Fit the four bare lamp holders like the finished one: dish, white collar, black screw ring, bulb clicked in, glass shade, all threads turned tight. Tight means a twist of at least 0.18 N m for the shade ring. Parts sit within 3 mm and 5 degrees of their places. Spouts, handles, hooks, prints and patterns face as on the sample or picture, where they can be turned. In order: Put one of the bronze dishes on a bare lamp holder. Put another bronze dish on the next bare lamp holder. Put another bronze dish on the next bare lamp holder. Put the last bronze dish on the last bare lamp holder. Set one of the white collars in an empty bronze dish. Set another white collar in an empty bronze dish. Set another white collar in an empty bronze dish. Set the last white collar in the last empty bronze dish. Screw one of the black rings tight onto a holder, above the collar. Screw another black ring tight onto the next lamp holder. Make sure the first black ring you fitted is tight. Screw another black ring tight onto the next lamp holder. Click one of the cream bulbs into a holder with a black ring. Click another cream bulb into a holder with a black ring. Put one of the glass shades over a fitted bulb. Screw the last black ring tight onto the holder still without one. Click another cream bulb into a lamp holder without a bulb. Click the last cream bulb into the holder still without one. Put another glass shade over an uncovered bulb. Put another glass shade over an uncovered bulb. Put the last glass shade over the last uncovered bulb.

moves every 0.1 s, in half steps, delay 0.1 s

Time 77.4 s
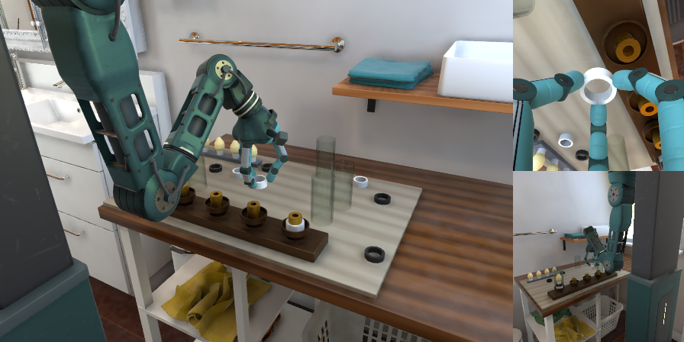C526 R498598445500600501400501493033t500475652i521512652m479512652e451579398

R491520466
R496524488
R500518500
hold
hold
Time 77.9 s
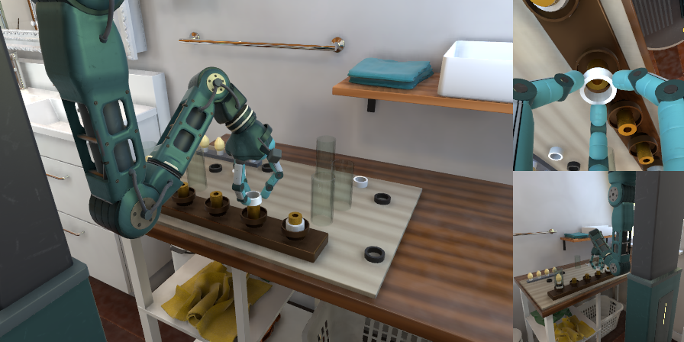C526 R496602436500600500400500496033t500475652i521512652m479512652e446580390

R500498500500502500500
hold
R500500500
hold
R500502500i489495495
R500504500
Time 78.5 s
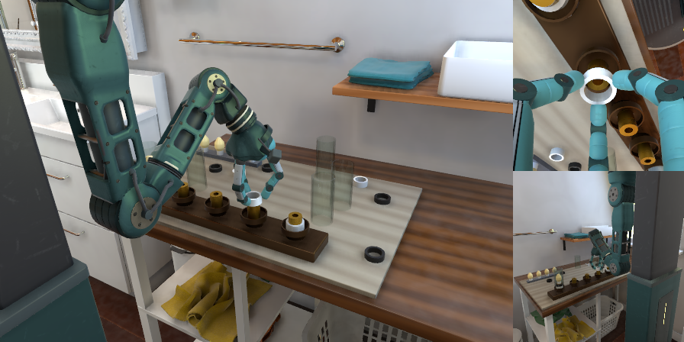C526 R496602436500600500400500497033t500475652i521512652m479512652e446580390

R500506500i489495495
R500508500i489495495
R500510500i489495496
R500512500i489495496
Ri489495496
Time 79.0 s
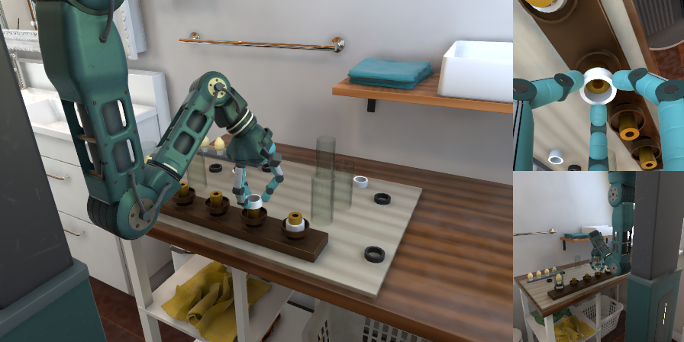C526 R496604436500600500400500497033t500475652i521512652m479512652e445580389

Ri489495495
Ri488495495
Ri488495495
R500500500i489495495
R500506500i489495495
R500514500i489495495
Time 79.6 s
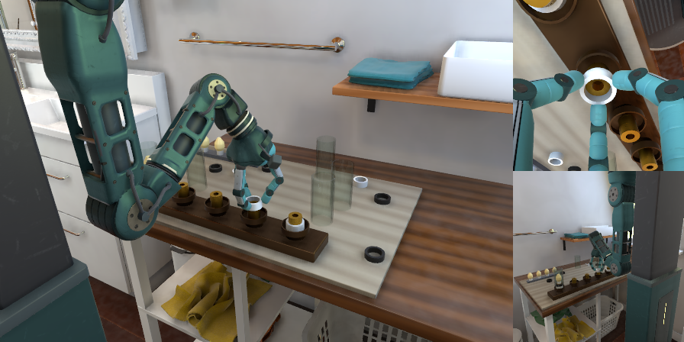C526 R496605436500600500400500497033t500475652i521512652m479512652e445580389

R500520500i489496496
R500522500i489496496
R500518500i489496496
R500512500t500506498i491496496m507496497
R500508500t500502499i496499499m503498499
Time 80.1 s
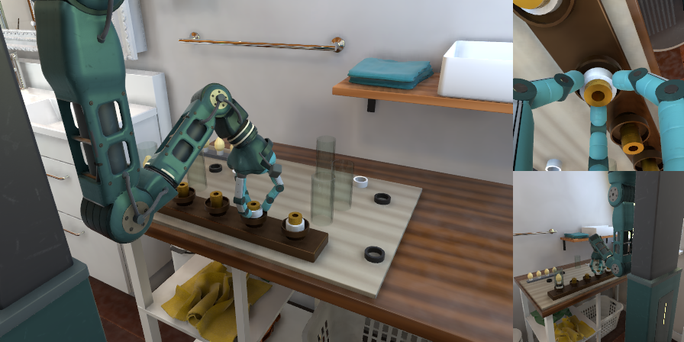C526 R496610436500600500400500497033t500475652i521512652m479512652e444579387

Rt500499500i501500500m499500500
hold
Rt500498500i502501500m498501500
Rt500497500i502501500m498501500
Rt500494500i505503500m495503500
Rt500493501i506504500m493504500
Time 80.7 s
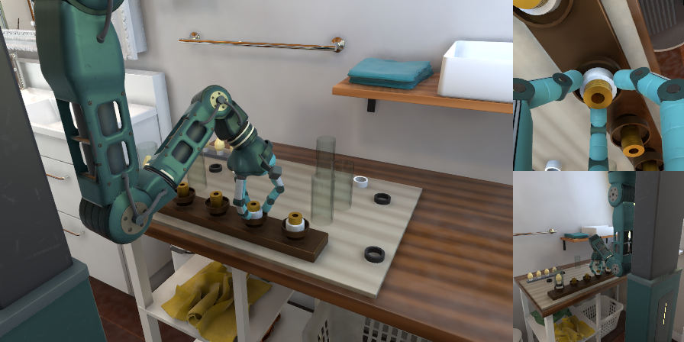C526 R496610436500600500400500497036t500473651i523513652m477513652e443579386

Ri507504501m492504501
R500500500t500499501i507504501m493504501
R498486501i504502501m495503501
R500466503i500500501m500500501
R496452518500498500500i498499500m502499500
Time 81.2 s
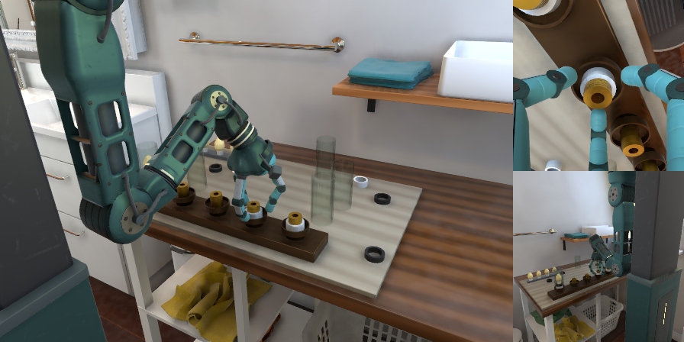C526 R496609436500600500400500497052t500467652i530518652m470518652e444579387

R493448536500496500500
R487466565500494500500
R481490590500490500500
R480510604498490501500
R482518607500490500500
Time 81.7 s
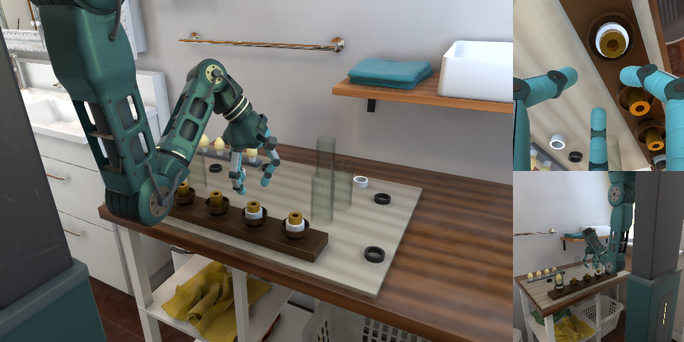C526 R493600449500600500400500492049t500467653i529517652m471517652e450579399

R485522608500490500500
R484524606500490500500
R482524607503492500500
R482526607
R482524607503496500500
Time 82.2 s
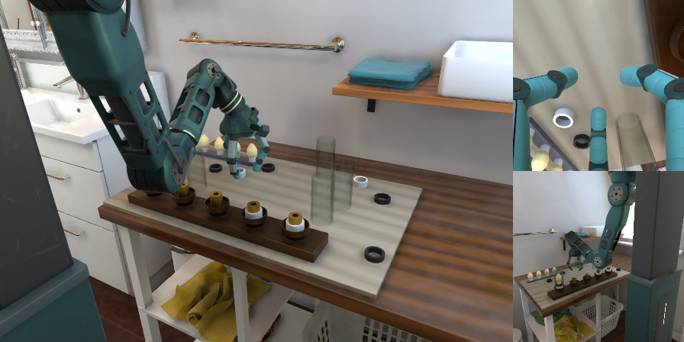C526 R488606478500600499401500484049t500468653i529517652m471517652e454574418

R482522605
R485522595
R488522580
R493522553502498499500
R498520530
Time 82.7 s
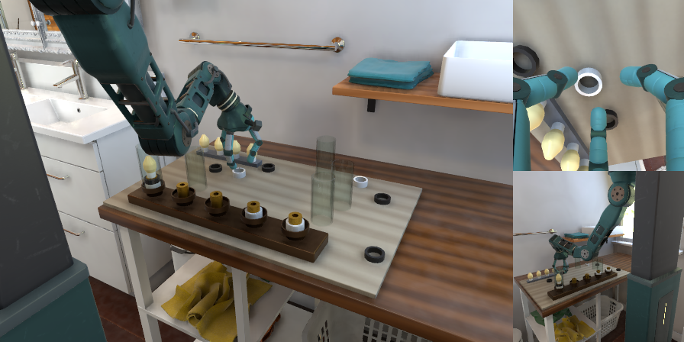C526 R484612504500600499402500482049t500468653i529517652m471517652e455565437

R499514511
R500504503501500502500
R500500500
hold
R500502500
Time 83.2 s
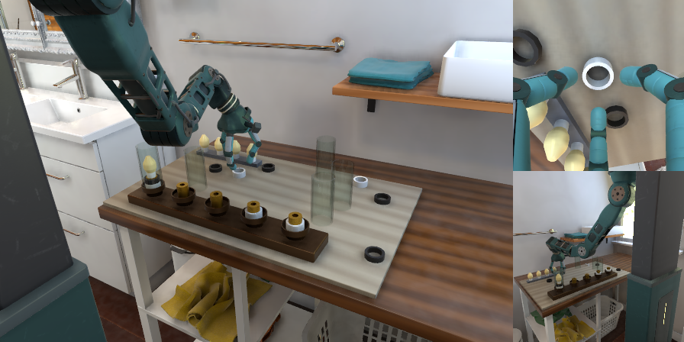C526 R483615508500600500402500481049t500468653i529517652m471517652e455562440

R502510499
R502520496
R502526496
R502528499t500502500i498499500m502499500
R500520500
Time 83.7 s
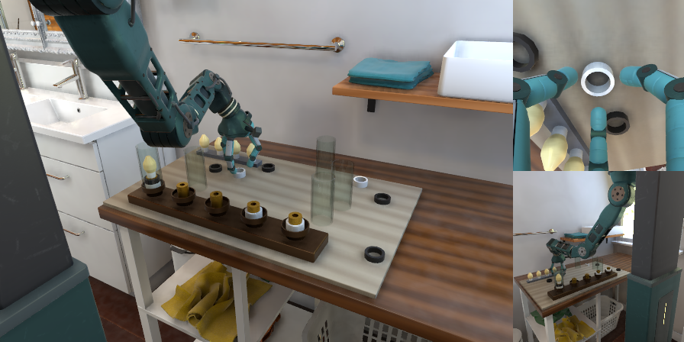C526 R484619508500600500402500481049t500468653i529517652m471517652e455563440

R500510500t500505498i494497498m506496498
R500504500t500504500i497498500m503498500
R500504500t500504500i496498500m504498500
Rt500503501m503499501
Rt500504500i497498500m503498500
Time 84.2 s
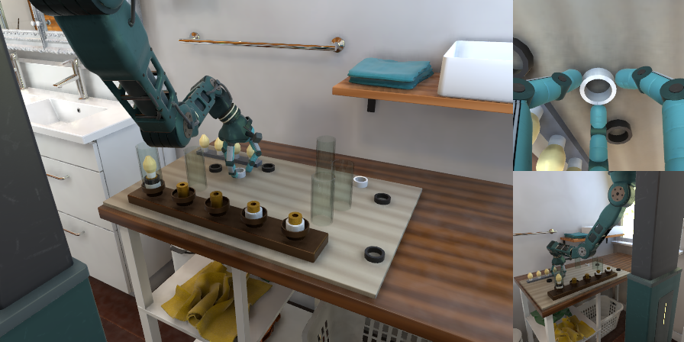C526 R484622508500600500402500481039t500473652i524514652m476514652e455563440

Rt500504500i496498500m504498500
Rt500501500i500500501m501500500
Rt500503498i496498498m505497498
R500498500t500507497i492495496m509495496
R500494500t500509497i489494495m512493495
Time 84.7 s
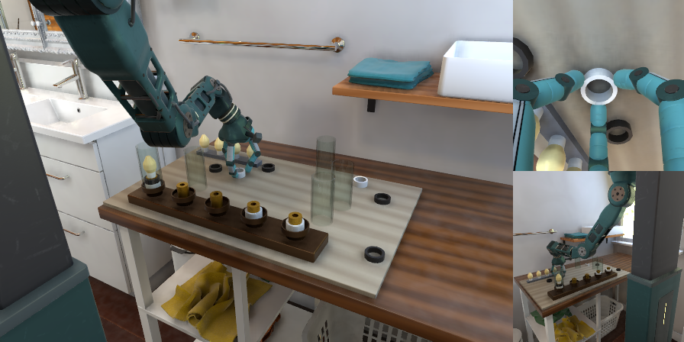C526 R484622508500600500402500481034t500475652i522513652m478513652e455563440

R500482497t500508497
R498470491500498500500
R496454468500490500500
R490442442500484500500
R490436422500480500500
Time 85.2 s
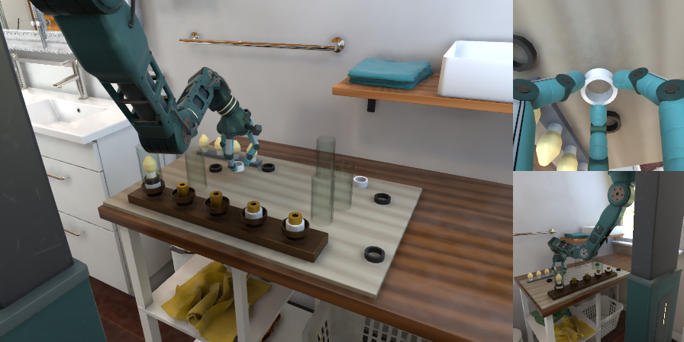C526 R483614503500600500403500476033t500476652i522513652m479512652e454565437

R488434413500478500500
R485438408498478501500
R479446410497476500500
R470462419497470500500
R463480430498464501500
